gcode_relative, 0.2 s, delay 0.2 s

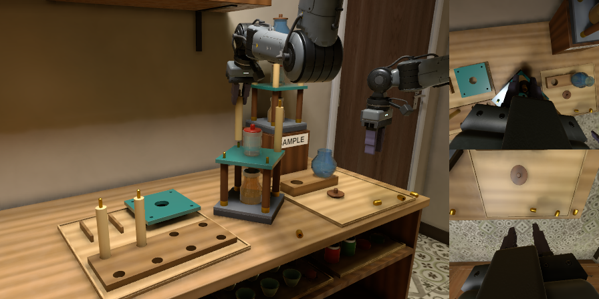R 240 -210 1001, 0 0 -100, 18 -98 0, 36. L 531 89 1136, 40 -13 -91, -31 -95 0, 22. Base. Camera -410 743 1292, 81 -52 -27, -54 -84 1

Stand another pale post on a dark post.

T2 G91 G1 X0.1 Y-0.2 Z-7.4 A0.0 B0.0 C0.0 S0.0
